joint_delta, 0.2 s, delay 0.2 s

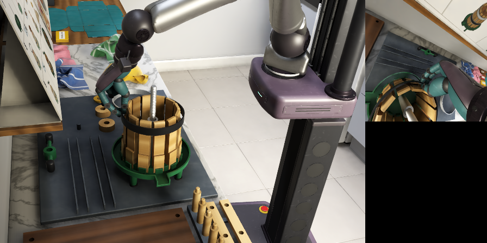R joints -50 43 -38 79 14 52 26, 578 219 194, -32 -1 -95, 92 -22 -31, 0, tips 15 39 124, 25 50 124, 8 52 125, -9 41 58, -20 38 54. Torso joints 753. Base. Camera 597 1187 791, -16 -83 -54, -99 14 7

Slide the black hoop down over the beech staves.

R506505513500501487480501t503530485i495489494m497486493r500499500l501500500 B500500500
